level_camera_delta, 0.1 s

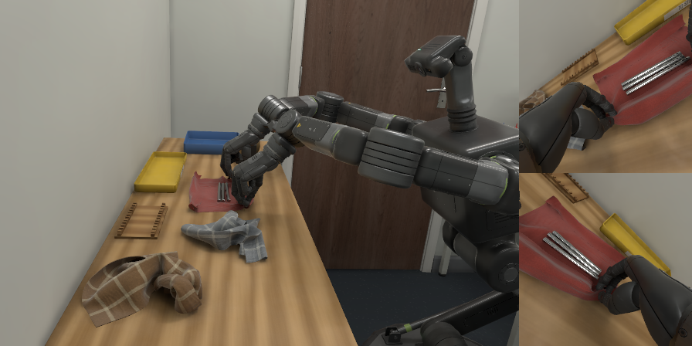R -48 404 1176, -1 100 0, -98 -1 -19, 0, tips 14 42 123, 25 54 124, 5 56 124, -10 43 56, -22 42 51. L -11 403 983, -1 100 5, 98 0 18, 0, tips 18 -44 123, 29 -52 125, 6 -48 123, -10 -43 56, -22 -42 51. Base. Camera 1231, 2 32 95, 100 -6 0

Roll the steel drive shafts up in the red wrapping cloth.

R496493500501501496500t505529485i496486494m500486492r500500500l500500500 L493494500501502496500t502471484i492514493m498511493r500500500l501500500 B500500500
